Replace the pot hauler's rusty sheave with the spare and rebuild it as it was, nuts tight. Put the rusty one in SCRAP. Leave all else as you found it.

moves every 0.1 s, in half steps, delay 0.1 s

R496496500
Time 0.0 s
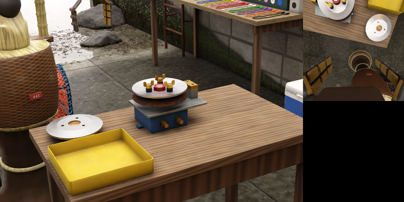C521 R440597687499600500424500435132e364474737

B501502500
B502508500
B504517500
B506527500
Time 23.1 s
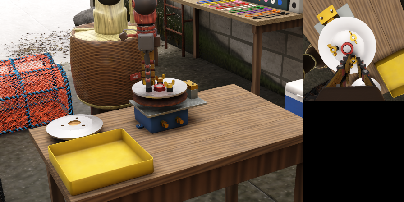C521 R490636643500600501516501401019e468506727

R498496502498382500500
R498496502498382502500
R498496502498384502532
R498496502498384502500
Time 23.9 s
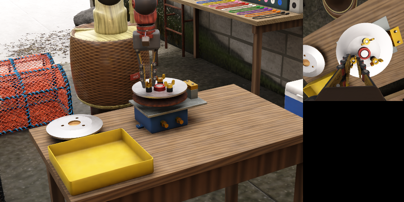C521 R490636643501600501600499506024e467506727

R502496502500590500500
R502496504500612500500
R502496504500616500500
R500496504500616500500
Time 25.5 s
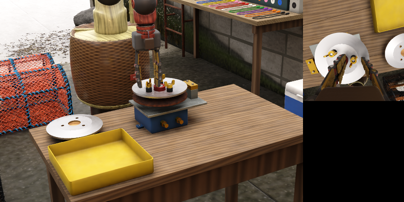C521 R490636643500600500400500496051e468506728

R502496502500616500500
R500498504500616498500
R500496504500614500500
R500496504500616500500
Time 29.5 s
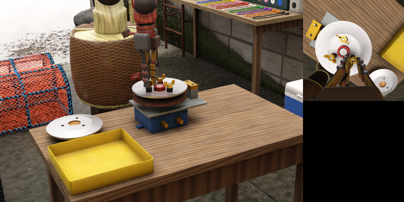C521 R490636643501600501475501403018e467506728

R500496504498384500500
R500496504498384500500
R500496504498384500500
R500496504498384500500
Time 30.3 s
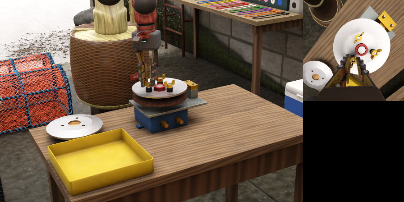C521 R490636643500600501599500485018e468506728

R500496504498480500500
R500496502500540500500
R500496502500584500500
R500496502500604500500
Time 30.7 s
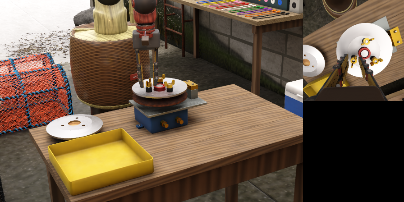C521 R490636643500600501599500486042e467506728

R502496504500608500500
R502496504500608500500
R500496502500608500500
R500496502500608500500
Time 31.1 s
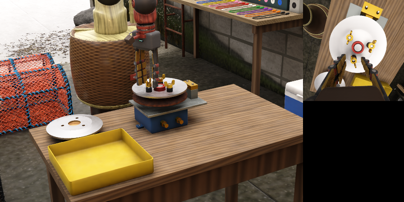C521 R490636643500600500560500420051e468506728

R500496504500608500500
R500496504500608500500
R500496504500608500500
R500498502500608500500
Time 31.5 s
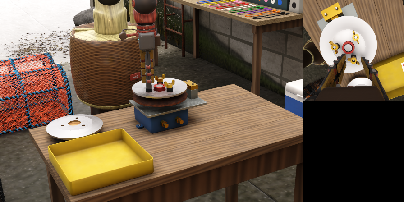C521 R490636643500600500486500401051e467506728

R500496502500608500460
R500496502500608500460
R500496504500602498460
R502496504500564498500
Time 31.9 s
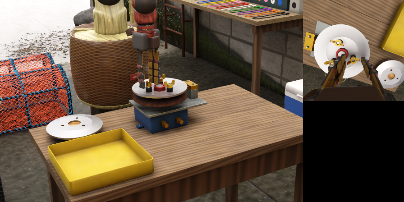C521 R490636643500600500420500440051e467506728

R500496504500524500460
R500496502500504500460
R500496502500500500465
R498496500
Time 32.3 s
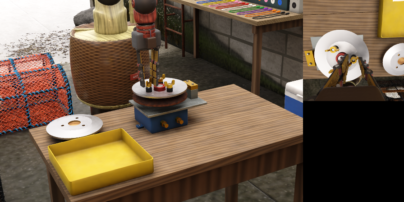C521 R490636644501600501410501457026e467506728

hold
hold
hold
R500496502498454500500
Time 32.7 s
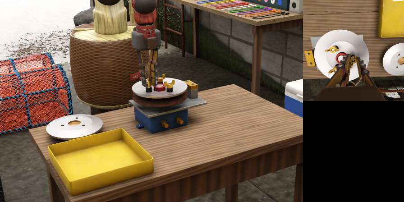C521 R490636644500600501410501457019e467506728

R500496502498410500500
R500496502498392500500
R500496502498392500500
R500496502498390502500
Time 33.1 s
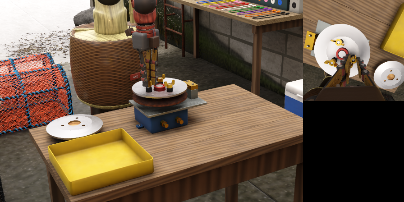C521 R490636643501600500450501413019e467506728

R502496502500390502500
R502496502500390500500
R502494502498390500500
R502494504498390500500
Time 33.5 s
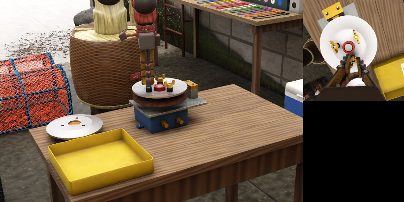C521 R490636643500600501527501404019e467506728

R502494504500390500500
R502494504500390500500
R500492504498398500500
R500486504498436500500
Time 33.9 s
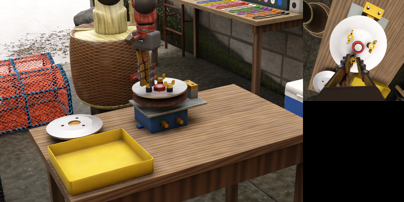C521 R490635643500600501588500452019e467506728

R500480504500476500500
R500484504
hold
hold
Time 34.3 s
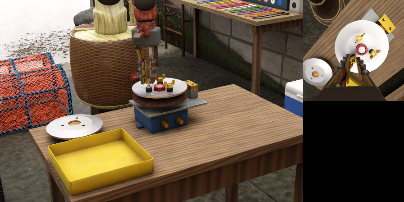C521 R490633643500600501595500470019e467505729

hold
R502482504
R505466509500502500500
R514460520500508500500
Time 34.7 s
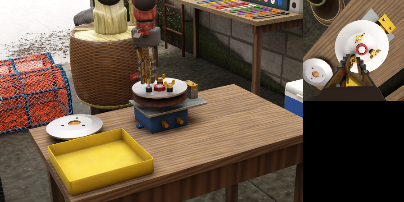C521 R490631643500600501595500470019e467504730

R524468535500514500500
R540482555500522500500
R556492571500530500500
R570498591502538500500
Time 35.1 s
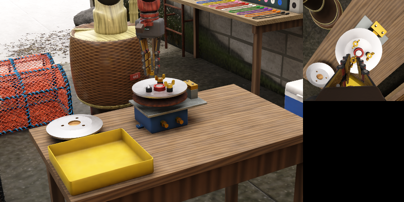C521 R496627652500600500591500458019e470499738

R581496600502544500500
R583496606500546500500
R583496606500546498500
R583496606502548498500
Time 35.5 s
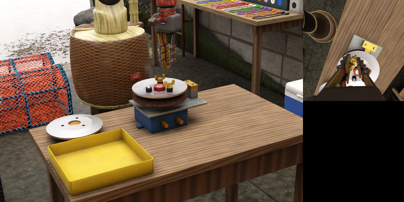C521 R513627672499600499573500432019e476493750

R583496606502548498500
R583500604502546498500
R581504602502546498500
R570520591502544498500
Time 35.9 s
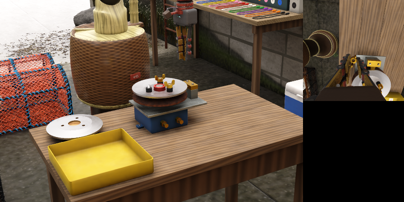C521 R531627694500600500546500411019e482490760

R560538575502540498500
R544560557502536498500
R532580540502532498500
R517604524502528498500
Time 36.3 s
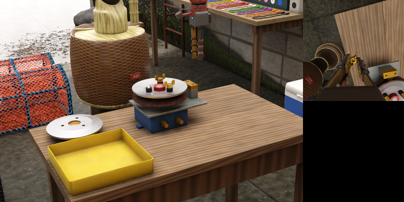C521 R543637708499600500519500402019e491495761

R507618511500524498500
R500618502498518498500
R498608500498516498500
R498584500500512498500
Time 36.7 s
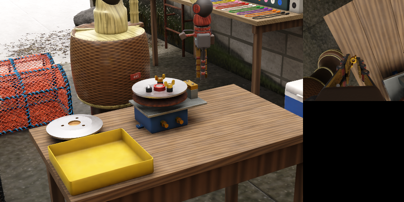C521 R545661711499600501503501400019e501508753

R498558500500508498500
R496536500498504498500
R496522498498502498516
hold
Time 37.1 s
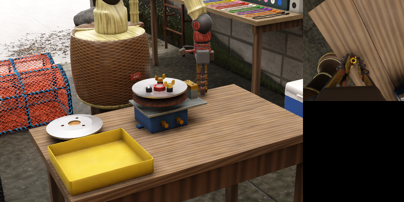C521 R545673711500600500497500400019e504514750

R498500500
hold
hold
hold
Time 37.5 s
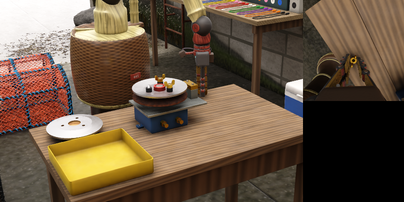C521 R545674711500600500497500400027e505515750

hold
hold
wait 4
R494498497
hold
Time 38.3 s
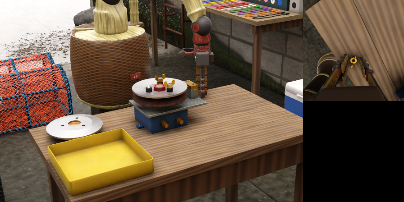C521 R545674711500600500497500400035e504515749

hold
hold
R498482502
R498464502500504500500
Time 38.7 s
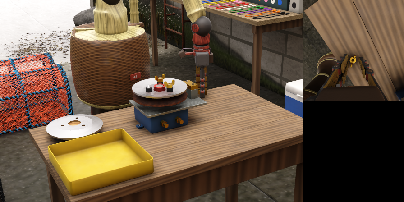C521 R545673711500600500497500400035e504514750

R498440500500510500500
R496420500500518500500
R496392500500526500500
R496374500500534500500
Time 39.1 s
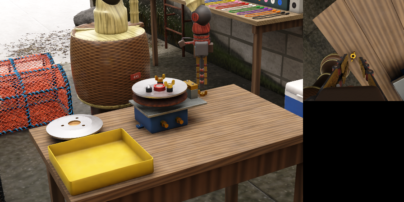C521 R545657710501600500485500401035e498504756

R493368491502540500500
R486378480502548500500
R476398461502556500500
R466420442502566500500
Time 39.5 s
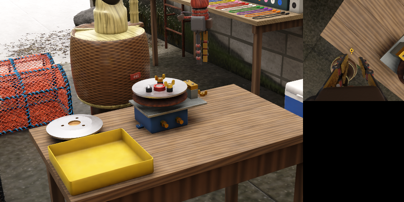C521 R543632706501600500453500412035e487492763

R455444416502580502500
R444464395502590502500
R435484382500596500500
R432492375500600500500
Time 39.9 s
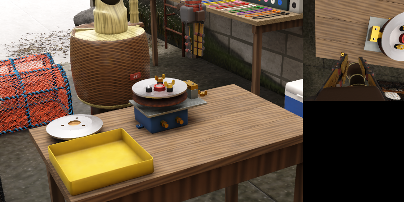C521 R532624686501600500410501457035e482492755

R430496375500600500500
R432496375498600502500
R433498380498596502500
R438498388498590500500
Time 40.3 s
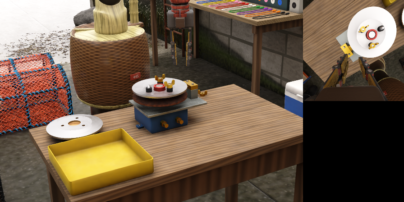C521 R518624660500600501404500527035e478499740

R448500406498576500500
R458502425498562502500
R473512453498542502500
R487524476498526500500
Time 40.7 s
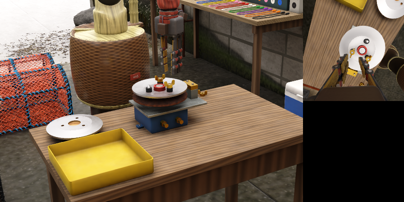C521 R508626643500600501426499568035e475506730

R497534492498512500500
R498542500
R500540502
R500534504498500500465
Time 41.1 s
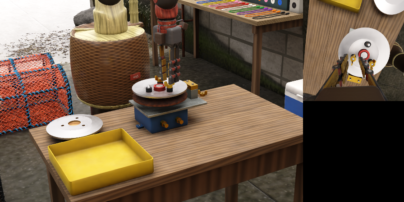C521 R508635641500600501430500572035e476510727

R502516504
hold
hold
hold
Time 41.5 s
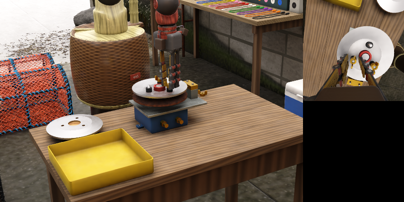C521 R508637642500600500430500572029e476511726

hold
hold
hold
hold
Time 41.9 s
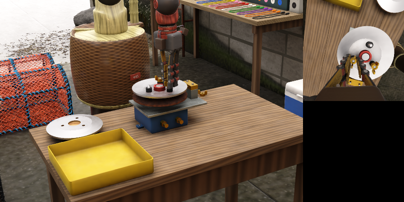C521 R508637642500600500430500572019e477511726

hold
hold
hold
R498496504500454500500
R498496504500408502500
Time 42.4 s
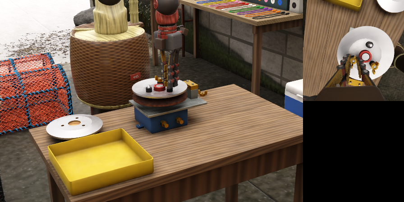C521 R508637641501600500423501564019e476511726

R498496504500388502500
R498496504500384502500
R497496506500384502500
R497496506500384502500
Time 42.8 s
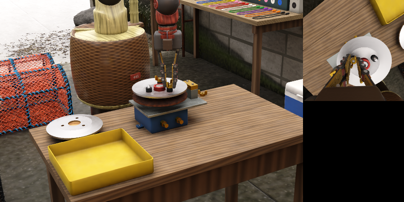C521 R508637641501600500401500487019e477511726

R495496506500386502500
R495496506500386502500
R495496506500386502500
R496496504500386502500
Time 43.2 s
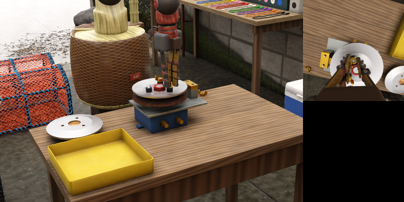C521 R509637641501600500441500419019e476511726

R494496503500386502500
R494496503500384502500
R494496503500384502500
R494496503498386502500
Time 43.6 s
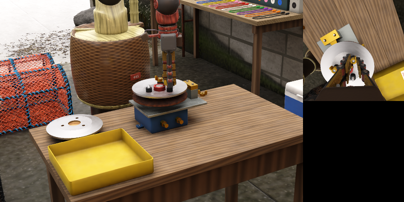C521 R509637642501600501520501402019e476511726

R494496501498386502500
R494496501498386502500
R494496501498386502500
R494498499498384502532
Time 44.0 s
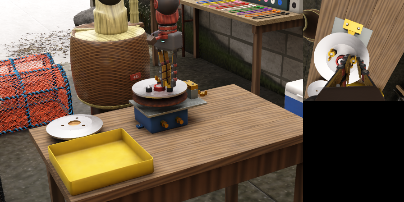C521 R509637642501600501585500447019e476511726

R494496499498384502500
R496496500498394502500
R496496500498432502500
R498498502500480500500
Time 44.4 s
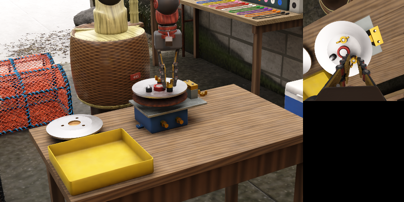C521 R508637642500600500599500514028e476511726

R500496502500542500500
R500496502500590500500
R502496502500612500500
R502496502500614500500
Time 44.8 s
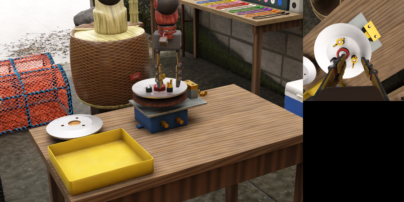C521 R508637642500600501593500464051e476511726

R500496502500616500500
R500496502500616500500
R500496502500616500500
R500496502500616500500
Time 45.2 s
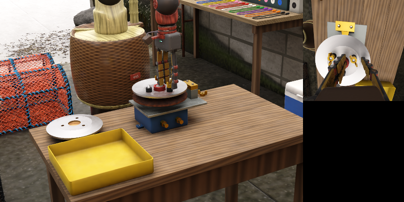C521 R508637642500600501535501406051e477511726

R500496502500616500500
R500496504500614500500
R500496504500614500500
R500496504500616500500
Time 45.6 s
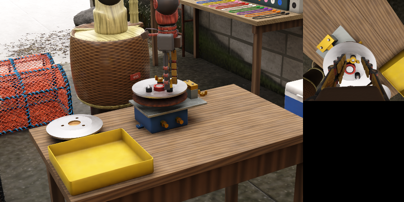C521 R508637642500600500454500411051e476511726

R500496502500616500500
R500496502500616500500
R500496502500616500500
R500496504500616498500
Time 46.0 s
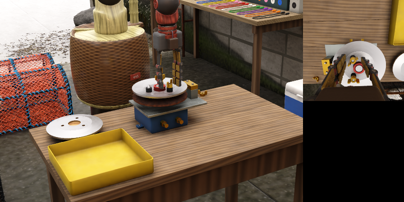C521 R508637641500600500403500476051e477511726

R500496504500616498500
R500496504500616500500
R500496502500614500500
R500496502500614500500
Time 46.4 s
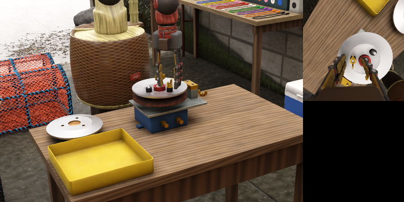C521 R508637641500600500417500556051e477511726

R500496504500616500500
R500496504500616500500
R500496504500616498500
R500496502500616498500
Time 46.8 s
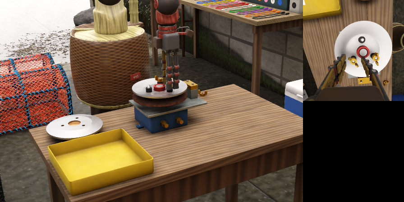C521 R508637642500600500487500599051e477511726

R500496502500616500500
R500496502500614500460
R502496502500614500460
R500496504500608500460
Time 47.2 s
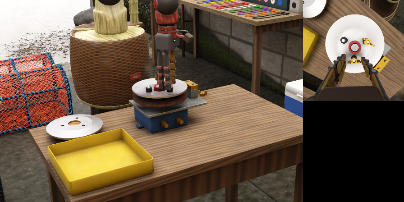C521 R508637641500600501565499576051e477511726

R500496504500570500500
hold
R500496502500504500460
R500496502498500500462
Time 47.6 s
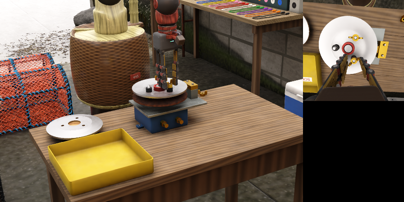C521 R508637642500600501585499552035e477511726

R498496500
hold
R498496502500498502500
hold
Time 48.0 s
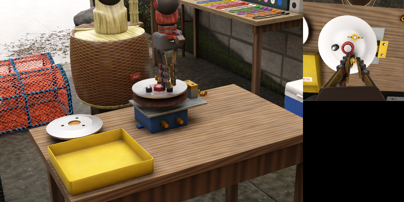C521 R508637642500600500585499552019e477511726

hold
R496496502500452500500
R496496502500406500500
R496496502498384502500
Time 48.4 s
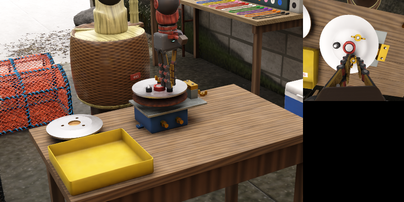C521 R508637642500600501565499576018e477511726

R496496502498382502500
R496496502498382500500
R496496502500382500500
R496496502498382502500
